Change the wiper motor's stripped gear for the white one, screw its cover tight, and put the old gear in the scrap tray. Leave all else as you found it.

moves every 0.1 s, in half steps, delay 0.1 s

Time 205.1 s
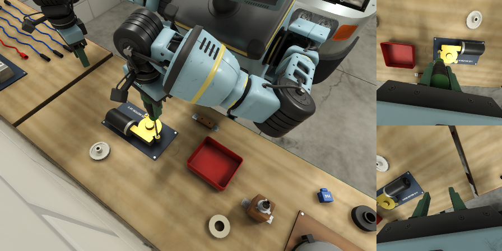C559 R420622382500600500436500577046e408588456 L483616330500600500434500575029e554588313

L500512500500522500500
L500512500500470500500e504498498
L500508500500418500500e506492500
L500508500500388500500e504488501
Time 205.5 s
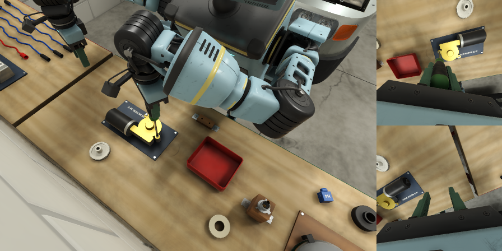C559 R420623382500600500436500577046e408588456 L483617330500600499439500579029e554588313

L498508499501380498500e507490501
L498508499501378498500e503488503
L500508500501378498500e506486502
L500508500501378498500e506486502
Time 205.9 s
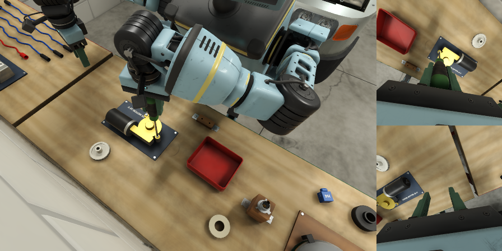C559 R420623382500600500436500577046e408588456 L483617330500600500401500515029e555585313

L500508500501378498500e503488503
L498506499501378498500e505486504
L498506499501378498500
L500506500501378498500e507484504
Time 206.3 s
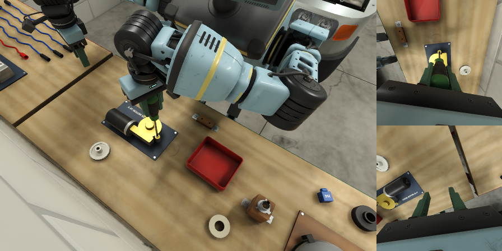C559 R420623382500600500436500577046e408588456 L483617330500600500427500432029e556582314

L500506500501380498500
L500506500501380498500e508480507
L500506497503378500500
L500506497503378500500e508480507
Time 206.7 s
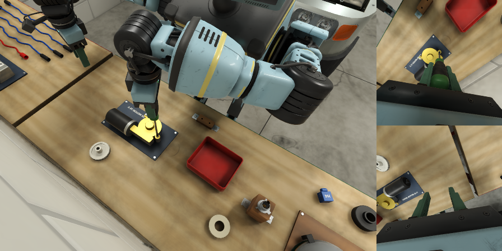C559 R420623382500600500436500577046e408588456 L483617330500600500506500400029e557578316

L500506500501378498500
L500506500501378498500e506476511
L501506498500378500500
L501504498500378500500
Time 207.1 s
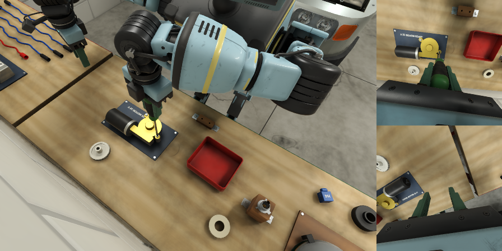C559 R420623382500600500436500577046e408588456 L483617330500600500582500443029e559573318

L501504498503380500500e505474512
L500504500503380500500
L500504500501380498500e505472518
L500504500500416500500
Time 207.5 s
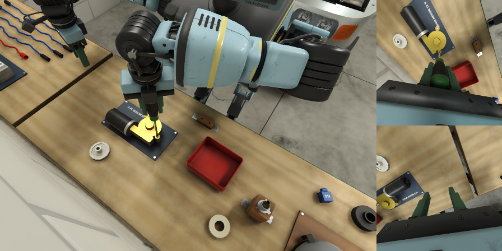C559 R420622382500600500436500577046e408588456 L483617330499600500596501529029e560568320

L500504500500464500500
hold
L500504500500498500500
hold
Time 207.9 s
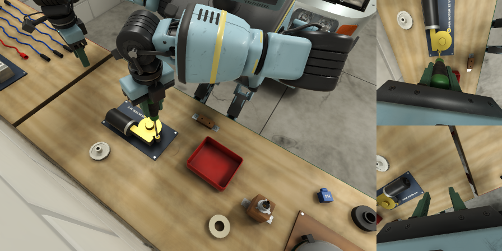C559 R420623382500600500436500577046e408588456 L483617330499600500579501562029e560565322

R500500500500500500497
R516504488 L503484497e500504497
R542508470 L507456495e503502497
R565512453 L534446477494492500500
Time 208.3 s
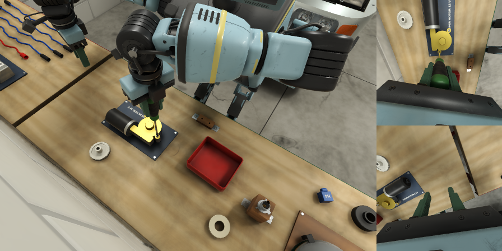C559 R422623381500600500436500577043e408587455 L483616330499600499578501562029e560565322

R581514444 L572456454487484502500e568490477
R591516436 L597470439485480502500e596500467
R594516433 L603478431483478504500e603500474
R592516435 L603482431483476504500e605506478
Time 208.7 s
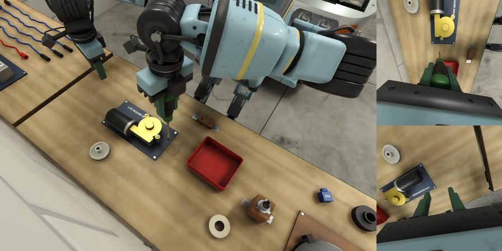C559 R438626369500600500436500577043e410584440 L496606321498600492572507569029e573564318

R590516438 L604480434483476504500e602518478
R591518436 L604480434483478507500e603520486
R591518436 L605482432483478507500e602522494
R587516441 L605480432483478507500e596534494
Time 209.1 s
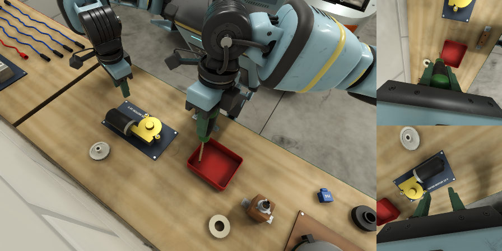C559 R458630355500600500436500577043e418581421 L518602306496598479558520579029e596567313

R579514444 L604478434482476508500e592538498
R562512456 L604480434484476510500e585546500
R546508469 L604480434484478510500e581546505
R527504481 L598482437484480510500e574544509
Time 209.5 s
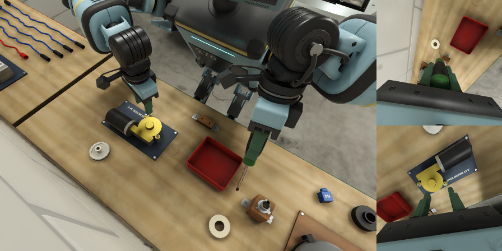C559 R475633343500600501436499577043e429580405 L541598291494594466542534584029e616575313

L591482442485482508500e563544510
L575486451488484508500
L554488465492488506500
L531492480495494503500
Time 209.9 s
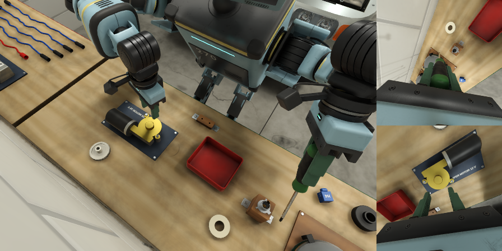C559 R479633341500600500436500577043e431580402 L562594277493589454526546585029e632585315

hold
hold
L499500502
hold
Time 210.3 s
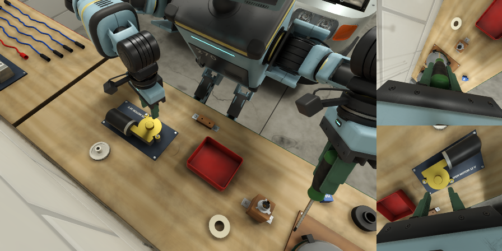C559 R479633341500600500436500577043e431580402 L565593276493588453524548584029e633586316

R497508497
R488532489
R483556485
R489566491e491528495
